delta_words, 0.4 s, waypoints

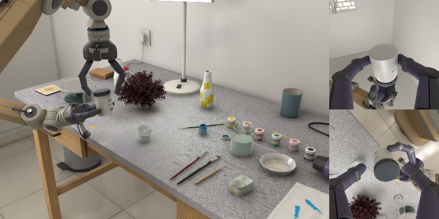R -181 375 959, 0 100 0, -100 0 -3, 64, tips 0 -41 146, 0 40 147. L -184 432 961, 80 -38 -47, 51 0 86, 40, tips 0 29 146, 0 -28 146. Camera 589, 0 42 91, 100 1 0

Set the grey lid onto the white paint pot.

R left 1 away 1 tipaway 0 close 12t500505500i500495499 L left 1 up 2 away 2 tipaway 4 tipleft 3 close 15t500473490i500537484
